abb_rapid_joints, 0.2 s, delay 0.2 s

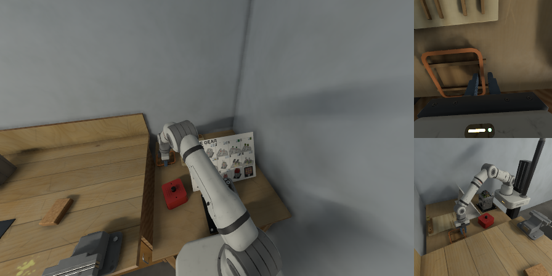R joints -22 61 71 11 45 102, 682 279 31, 0 14 -99, -100 -5 -1, 21. Torso joints 523. Base. Camera 7 132 785, 75 -16 -64, -21 -98 0
MoveAbsJ [-21.7,61.3,70.7,10.5,45.5,101.8], vmax, fine, tool0;
g_MoveTo 21.3;
Set_torso [523.1];
Set_base [0.0,0.0,0.0];

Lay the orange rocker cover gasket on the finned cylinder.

MoveAbsJ [-21.7,61.3,70.6,10.5,45.6,101.9], vmax, fine, tool0;
g_MoveTo 0.3;
Set_base [0.1,0.0,0.0];
